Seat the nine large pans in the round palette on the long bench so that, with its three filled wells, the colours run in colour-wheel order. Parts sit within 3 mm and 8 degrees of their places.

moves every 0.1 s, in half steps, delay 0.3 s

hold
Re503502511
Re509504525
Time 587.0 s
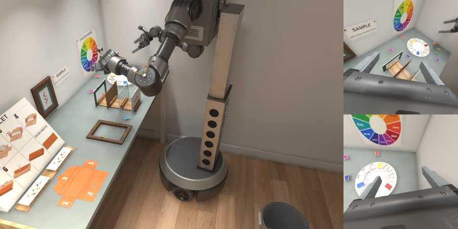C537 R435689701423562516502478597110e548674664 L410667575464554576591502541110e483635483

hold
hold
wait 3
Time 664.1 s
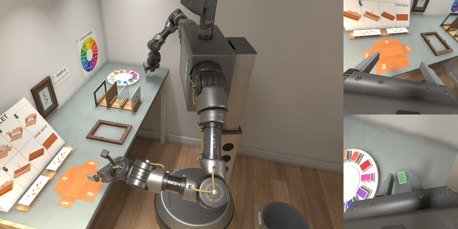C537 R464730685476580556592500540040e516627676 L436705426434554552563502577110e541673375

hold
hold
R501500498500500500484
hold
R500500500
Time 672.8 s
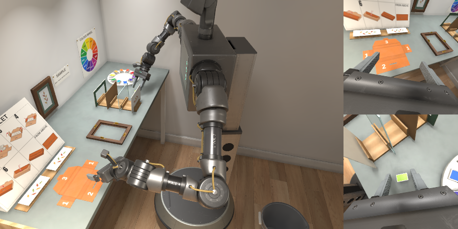C537 R447730621463580453421500562052e513630676 L436705426434554552563502577110e541672375

hold
hold
hold
R500500500500500500484
hold
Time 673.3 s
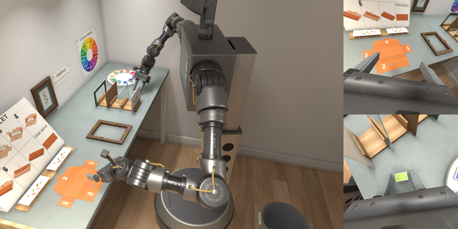C537 R448734621463580452421500561046e511633675 L436705426434554552563502577110e541672375

hold
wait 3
R500484500500502500504
R500468500500506500500
R496458503500518500500
R493458505500528500500
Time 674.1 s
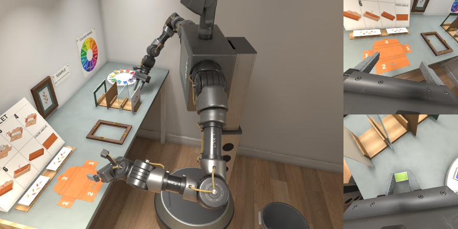C537 R448734621463580452421500561033e512632675 L436705426434554552563502577110e541672375

R484460512500534500500
R479464518500538500500
R474470522500540500500
R470474525500540500500
R467478527500538500500
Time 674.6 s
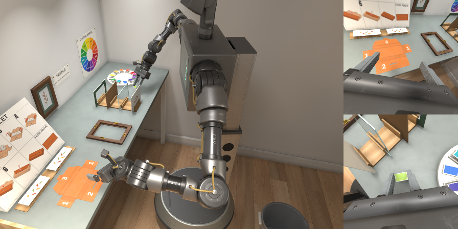C537 R446725623456580460433500574033e516627676 L436705426434554552563502577110e541672375

R466482529500540500500
R466488529500540500500
R463490530502540501500
R462492532502538501500
R463492530500540500500
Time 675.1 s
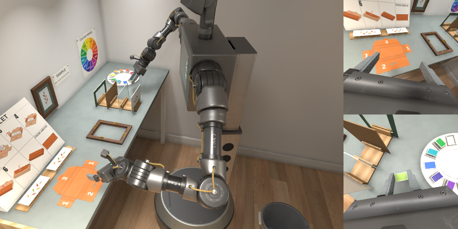C537 R438718629444580478463500593033e517625677 L436705426434554552563502577110e541672375

R465494531500540500500
R465496531500540500500
R463498530500538500500e463516489
R463498530500540500500
R462498532502540501500
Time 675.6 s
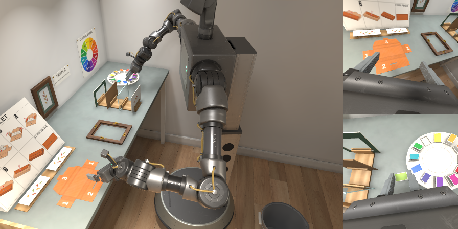C537 R429716637440580499498500600033e512628676 L436705426434554552563502577110e541672375

R465500531501540498500
R465502531501540498500
R464500533500540500500
R465502531500540500500
R463502530500540500500
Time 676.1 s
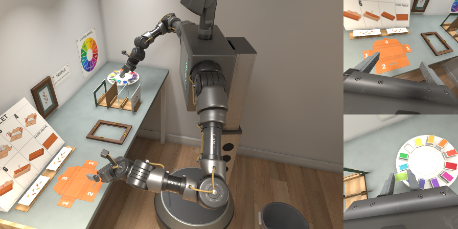C537 R420716646443580520533500594033e502633672 L436705426434554552563502577110e541673375

R463504530501540498500
R463504530503540499500
R463506530502540501500
R465508531500540500500
R467510532500540500500
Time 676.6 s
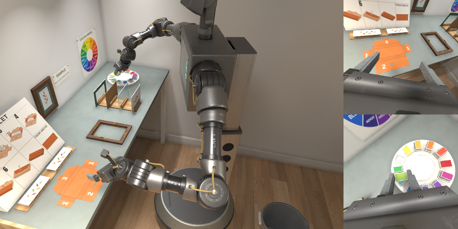C537 R410717654454580538564500577033e488638665 L436705426434554552563502577110e541673375

R466512529500538500500
R468516526500538500500
R471520523501536498500
R480524516503526499500
R488526509502518501500
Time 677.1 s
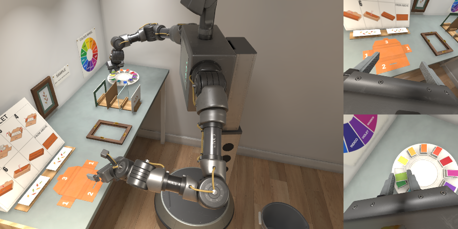C537 R401719662470580552587500550033e473643654 L436705426434554552563502577110e541673375

R496522507
R498514504
R502508501500500500500
hold
hold
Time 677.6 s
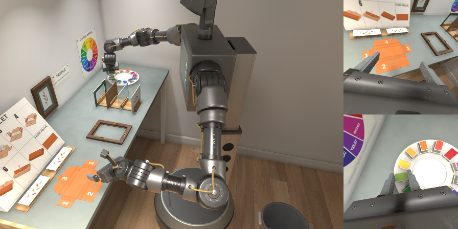C537 R396725666482580557595500530033e464647644 L435705426434554552563502577110e541673375

hold
hold
R498506499
R498512499
R498518499
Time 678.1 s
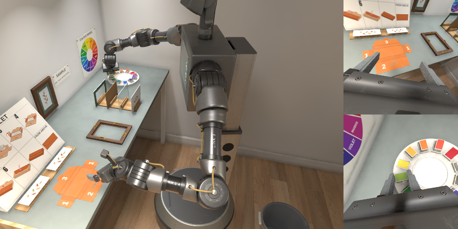C537 R397726666482580557595500530033e464648644 L436705426434554552563502577110e541673375

R500518500
R501516498
R501512498
R500508500
R500504500499500502511
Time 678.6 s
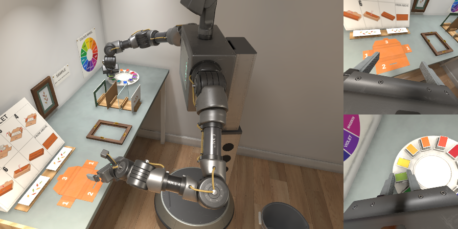C537 R396729666482580558595500530033e463649643 L436705426434554552563502577110e541673375

hold
hold
hold
hold
hold
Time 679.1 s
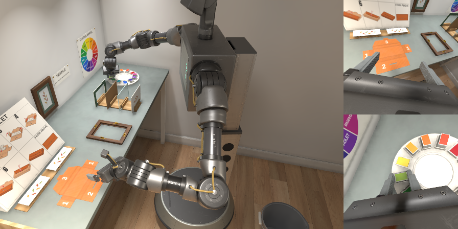C537 R396731666482580557595500530042e464650643 L436705426434554552563502577110e541673375

R503482504
R509466509500496500500
R526454523502488501500
R545450538503480499513
R560448553504476500500
R566446559504474502525
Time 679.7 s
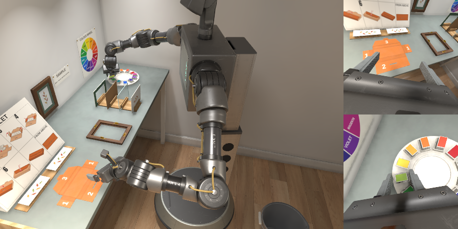C537 R397728666481580557595501531044e465648645 L435705426434554552563502577110e541673375

R567448560504472502500
R566446559504472502500
R567448560504472502500
R566448559504472502500
R563450555503474504500
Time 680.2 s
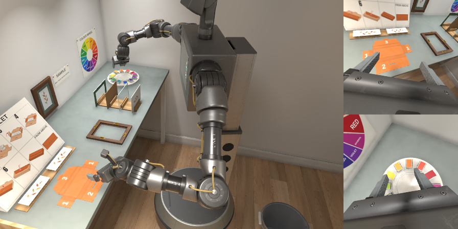C537 R411714679468578554586500550070e487638665 L436705426434554552563502577110e541673375

R557454550503476504500
R544464540503482504500
R530474528502486501500
R514488512
R504498505
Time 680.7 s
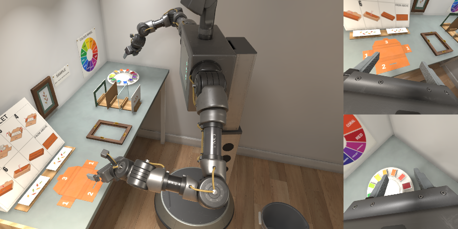C537 R430700694453575547571500571070e519620677 L436705426434554552563502577110e541673375

hold
hold
hold
hold
hold
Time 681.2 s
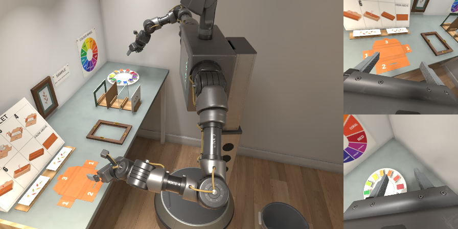C537 R432698697451575545568500574070e522618678 L436705426434554552563502577110e541673375

hold
hold
hold
hold
hold
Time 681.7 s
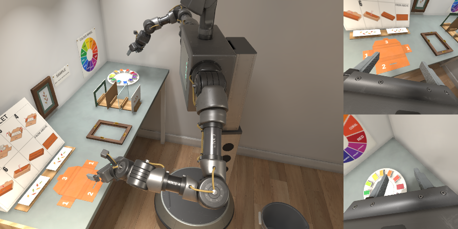C537 R432698697451575545568500574070e522618678 L436705426434554552563502577110e541673375

hold
hold
hold
hold
hold
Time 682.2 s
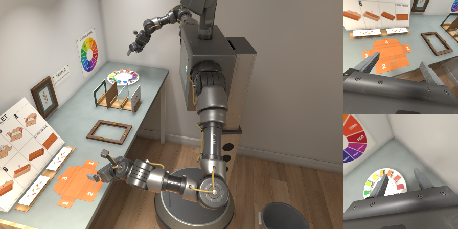C537 R432698697451575545568500573070e522618678 L436705426434554552563502577110e541673375

done
